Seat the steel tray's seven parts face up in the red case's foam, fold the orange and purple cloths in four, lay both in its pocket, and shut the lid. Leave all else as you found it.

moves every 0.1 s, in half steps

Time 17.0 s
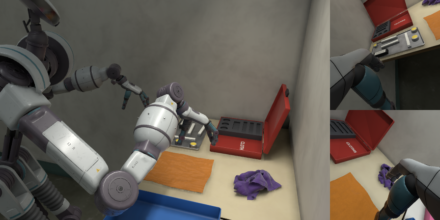C522 R533645521500600500600500506119t521486652i530630654m506630655e462637423 L452662660500600500400500493119t521513652i530370654m506370654e316631652

hold
B501501499
B503505495
B506510490
B510516484
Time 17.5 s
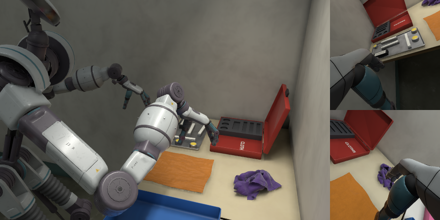C522 R534645520500600501600500505119t521486652i530630654m506630655e462637423 L455661660500600500400500494119t521513652i530370654m506370654e318631655

B513521479
B516526474
B518529471
B521532467
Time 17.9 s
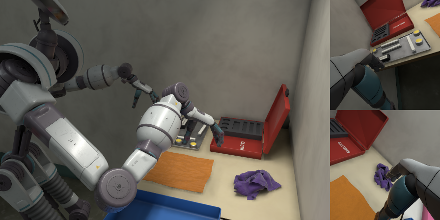C522 R540645519500600500600500498119t521486652i530630654m506630655e461637427 L470662664500600500400500501119t521513652i530370654m506370654e333631667

B523535465
B524537462
B525538461
B525539460
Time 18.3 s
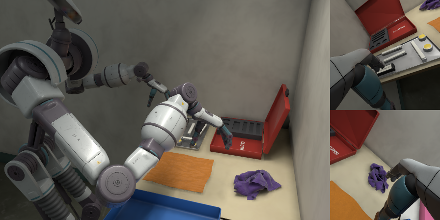C522 R548645515500600500599500488119t521486652i530630654m506630655e460637432 L494662667500600500401500512119t521513652i530370654m506370654e358631684

B525539460
B525538461
B524536463
B522534466
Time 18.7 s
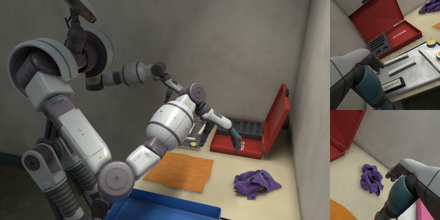C522 R557645511500600500597500477119t521486652i530630654m506630655e460637437 L519662667500600500403500522119t521513652i530370654m506370654e386631699

B520531468
B518528472
B515523476
B512519481
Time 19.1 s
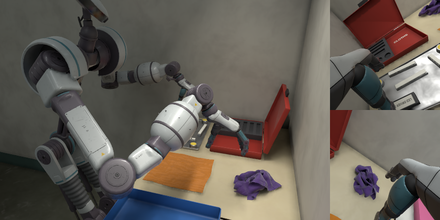C522 R563646507500600500595500469119t521486652i530630654m506630655e460637441 L538662666500600500405500530119t521513652i530370654m506370654e408631708

B508514486
B505509491
hold
hold
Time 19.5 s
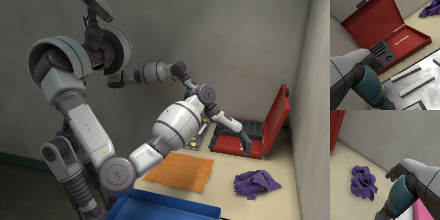C522 R565646505500600500594500467119t521486652i530630654m506630655e460637442 L545662665500600500406500533119t521513652i530370654m506370654e416631711

hold
hold
hold
hold
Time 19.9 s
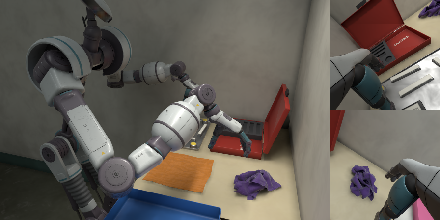C522 R564645505500600500594500467119t521486652i530630654m506630655e460637442 L544662664500600500406500533119t521513652i530370654m506370654e416631711

hold
hold
hold
L499502498t500497501i500503501m500504500
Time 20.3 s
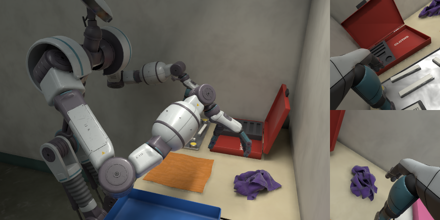C522 R564645505500600500594500467119t521486652i530630654m506630655e460637442 L544662664500600500406500533119t521513652i530370654m506370654e416631711

L499504498t500493501i500507501m500507500
L498506494t500490501i500510501m500510500
L499508490t500489500i500511500m500511500
L498512486t500490500i500510500m500511500
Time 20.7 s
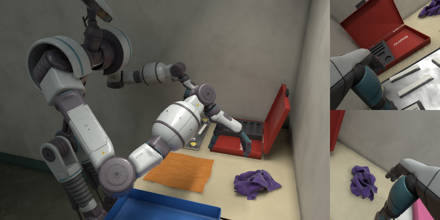C522 R564645505500600500594500467119t521486652i530630654m506630655e460637442 L544663663500600500406500533102t522503653i530381655m506380654e416632711

L498516486500498500500t500489500i500510500m500511500
L496518487t500489500i500510500m500511500
L495518485t500488500i500511500m500511500
L497518484t500489500i500511500m500511500
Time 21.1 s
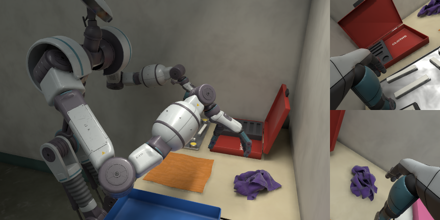C522 R564646505500600500594500467119t521486652i530630654m506630655e460637442 L543666660500600500405500532076t522490653i530394655m506394654e415633709

L497518484t500489500i500511500m500511500
L497518482500498500500t500490500i500511500m500511500
L497518482t500491500i500505500m500505500
L497518482t500498500i500505500m500505500
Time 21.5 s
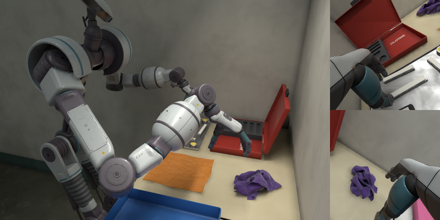C522 R564645505500600500594500467119t521486652i530630654m506630655e460637442 L543670657500600500405500531051t522478653i530407655m506406654e415635708

L495518485t500498500m500503500
L497516484i500503500m500501500
L497518484t500489498i500508498m500503499
L497518484500498500500t500498500i500501500m500501500
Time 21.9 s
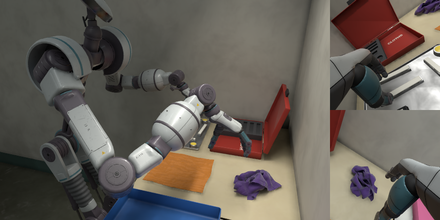C522 R564645505500600500594500467119t521486652i530630654m506630655e460637442 L542673653500600500405500531044t522474653i530411655m506409654e414637707

L495518485t500495499i500503499m500503499
L495518483t500504501i500496501m500500501
L497518484
L497518484
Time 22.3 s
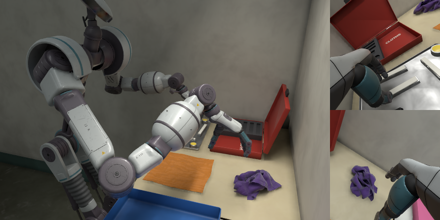C522 R564645505500600500594500467119t521486652i530630654m506630655e460637442 L541677650500600500405500530042t522473653i530411655m506410655e414639705

L497516484500498500500
L496514487
L496512489
L498508494
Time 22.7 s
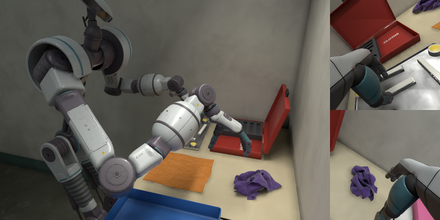C522 R564645505500600500594500467119t521486652i530630654m506630655e460637442 L540680647500600500404500529044t522474653i530410655m506410655e413641703

L501504496
hold
hold
hold
L500504500499500498500t500496500i500504500m500504500
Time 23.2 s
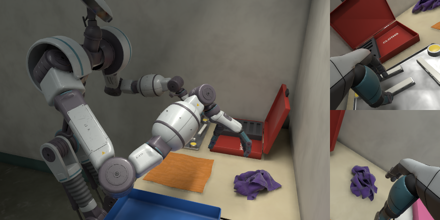C522 R564645505500600500594500467119t521486652i530630654m506630655e460637442 L540681647500600500404500530044t522474653i530410655m506410655e414641703

L500510500t500495499m500502499
L499522503499500496500t501484497i500511498m500506498
L499528503499500496500t500498500i500502500m500502500
L499534503499500496500t500495499i500505499m500503500
